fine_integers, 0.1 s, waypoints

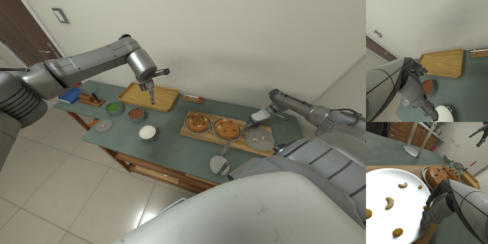R 348 -684 818, 0 2 -100, 31 95 2, 7, tips 17 34 122, 18 67 123, 7 47 80, -11 43 71. L 663 -121 1090, 0 0 -100, -100 0 0, 104, tips 9 10 133, 25 -112 135, 7 -113 135, -11 -113 131. Base. Camera 123 -39 1503, 56 -29 -78, -46 -89 0
34808,-68353,81838,-4922,-31026,-303,684,1695,3405,12226,1823,6726,12329,661,4690,7997,-1070,4309,7107,66313,-12142,108987,-22215,22214,42,10370,877,991,13309,2491,-11247,13485,651,-11256,13531,-1137,-11320,13130,0,0,0

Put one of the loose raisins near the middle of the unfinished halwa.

34776,-68375,81771,-5109,-31039,-303,225,1747,3817,12225,1872,6386,12330,652,4696,8013,-1072,4308,7116,66343,-12149,109052,-22215,22213,22,10370,877,991,13309,2492,-11246,13485,651,-11256,13531,-1137,-11320,13130,2,11,4
